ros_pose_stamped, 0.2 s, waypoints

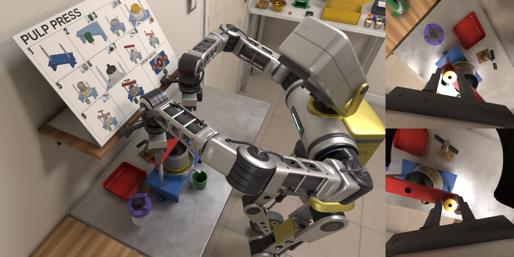R 452 -107 241, 6 -4 -100, 3 -100 4, 39. L 543 66 241, 6 -3 -100, 16 -99 4, 39. Base. Camera 439 612 894, -1 -71 -71, -100 2 -1
right_pose: {position: {x: 0.4521, y: -0.1069, z: 0.2413}, orientation: {x: 0.999, y: 0.017, z: 0.031, w: 0.019}}
right_gripper: {position: 0.0388}
left_pose: {position: {x: 0.5431, y: 0.0663, z: 0.2411}, orientation: {x: 0.996, y: 0.080, z: 0.028, w: 0.019}}
left_gripper: {position: 0.0394}
base: {forward: 0.0000, left: 0.0000, turn_left: 0.000}

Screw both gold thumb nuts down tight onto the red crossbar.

right_pose: {position: {x: 0.4527, y: -0.1068, z: 0.2412}, orientation: {x: 0.969, y: 0.243, z: 0.026, w: 0.026}}
left_pose: {position: {x: 0.5431, y: 0.0670, z: 0.2408}, orientation: {x: 0.951, y: 0.307, z: 0.022, w: 0.024}}
base: {forward: -0.0002, left: 0.0001, turn_left: 0.000}
